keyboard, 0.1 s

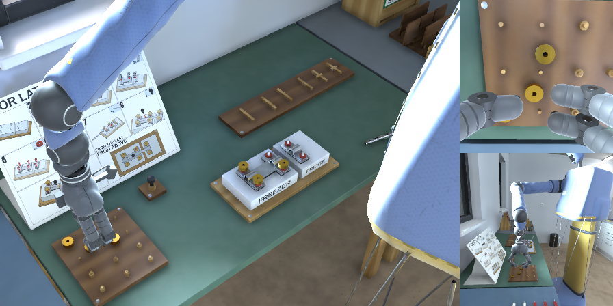R -292 1041 796, 1 100 -1, 59 -1 -81, 25, tips 0 -24 159, 15 23 160, -15 23 160. Base. Camera 1111, 1 71 71, 100 -1 0

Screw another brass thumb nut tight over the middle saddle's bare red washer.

> a1 f6 s1 q2 x1
